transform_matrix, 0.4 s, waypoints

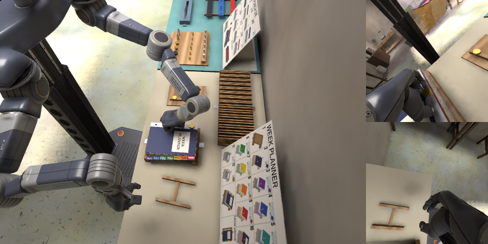R 444 -366 186, 20 54 -82, -28 -77 -57, 29, tips 14 25 124, 23 68 126, 7 69 125, -10 40 66, -22 39 59. L 465 -26 87, 1 1 -100, 100 3 1, 13, tips 18 -27 107, 17 -67 108, 7 -43 74, -10 -40 66, -21 -39 59. Base. Camera 694 -528 956, -19 52 -84, 96 28 -5
right matrix: 0.939 -0.282 0.196 0.444 -0.343 -0.769 0.540 -0.366 -0.001 -0.574 -0.819 0.186; gripper: 0.029; thumb: 0.014 0.025 0.124; index: 0.023 0.068 0.126; middle: 0.007 0.069 0.125; ring: -0.010 0.040 0.066; little: -0.022 0.039 0.059
left matrix: -0.033 0.999 0.006 0.465 0.999 0.033 0.005 -0.026 0.005 0.007 -1.000 0.087; gripper: 0.013; thumb: 0.018 -0.027 0.107; index: 0.017 -0.067 0.108; middle: 0.007 -0.043 0.074; ring: -0.010 -0.040 0.066; little: -0.021 -0.039 0.059
base: 0.000 0.000 0.000

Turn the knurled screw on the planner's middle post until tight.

right matrix: 0.939 -0.282 0.196 0.444 -0.343 -0.770 0.538 -0.365 -0.001 -0.573 -0.820 0.187; thumb: 0.015 0.025 0.124; middle: 0.006 0.068 0.125; little: -0.021 0.039 0.059
left matrix: -0.777 0.629 0.003 0.466 0.629 0.777 0.001 -0.023 -0.002 0.002 -1.000 0.087; thumb: 0.017 -0.027 0.106
base: 0.000 0.001 0.000
